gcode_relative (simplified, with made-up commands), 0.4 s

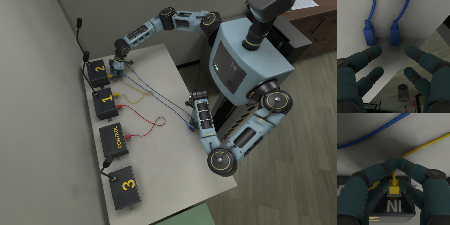R 582 -417 32, 39 0 -92, -1 100 0, 0, tips 19 1 128, 19 9 131, -19 13 130, -19 -12 131. L 222 89 52, -11 23 -97, -90 -44 0, 31, tips 18 23 131, 19 -24 131, -19 -24 131, -19 24 131. Base. Camera 548 380 903, -20 -43 -88, -93 36 3

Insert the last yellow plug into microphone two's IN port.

T1 G91 G1 X-3.4 Y0.0 Z-0.7
T2 G91 G1 X0.5 Y-0.1 Z-0.2
M100 (base) 0.1 0.0 0.0
